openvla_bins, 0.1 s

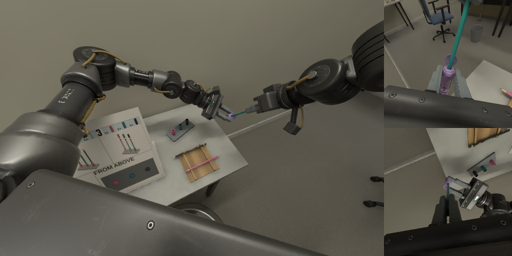R 210 -65 455, -30 12 95, -93 20 -32, 6. L 170 -52 572, 86 45 23, -40 88 -25, 23. Base. Head 14 52. Camera 549, 0 -62 -78

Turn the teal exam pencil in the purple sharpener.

128 128 128 128 128 128 49 128 128 128 128 128 128 0 128 128 128 128 128
